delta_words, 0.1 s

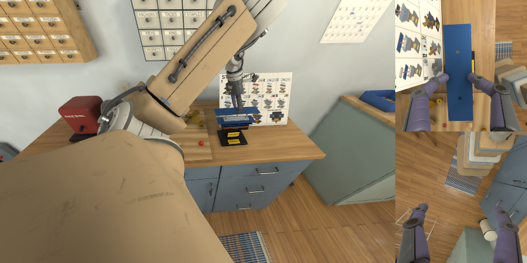R 327 266 -132, 0 100 0, -42 0 91, 126, tips 0 -74 146, 0 74 147. L 182 332 522, 26 97 3, 10 0 -100, 37, tips 0 21 145, 0 -32 147. Base. Head 65 42. Camera 521, 0 67 74, 100 0 0

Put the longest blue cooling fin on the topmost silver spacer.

R right 0 tipaway 0i500500500 L down 1 near 1 close 15t500486495i500523494 B500500500
